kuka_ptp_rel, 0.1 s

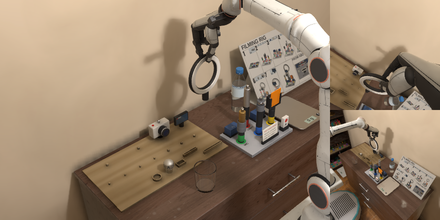R joints 14 6 81 -6 65 -35, 675 -90 1188, 4 1 -100, 100 1 4, 1, tips 21 50 176, 23 81 178, 9 64 90, -14 60 80, -31 59 73. Torso joints 442. Base. Camera -320 829 1862, 67 -49 -55, -62 -78 -7

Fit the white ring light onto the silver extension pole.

PTP_REL {A1 2.60, A2 0.19, A3 -1.21, A4 0.98, A5 1.96, A6 -3.30}
GRIP(0.4)
